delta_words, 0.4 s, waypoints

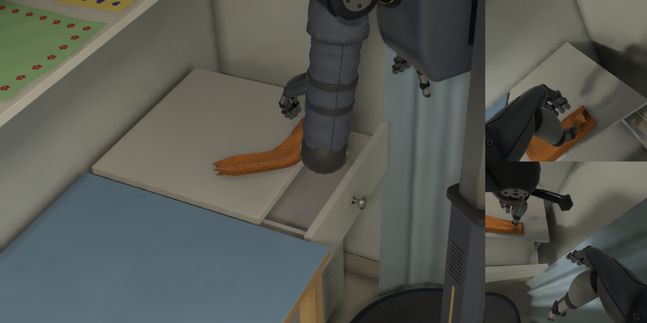R 294 1032 1566, 0 100 0, -41 0 91, 96, tips 15 -12 123, 21 106 124, 4 106 125, -13 107 122, -28 104 102. L 51 1126 1606, 2 100 4, 84 1 -55, 35, tips 15 -21 124, 21 -72 125, 4 -72 125, -13 -71 122, -27 -74 109. Base. Camera 1962, -6 62 78, 100 9 0

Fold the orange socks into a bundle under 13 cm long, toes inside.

R left 1 tipaway 0 L left 20 near 40 cw 34 tipleft 1 open 1t500499500i500500500m500500500r500500500l500500500 B500500500
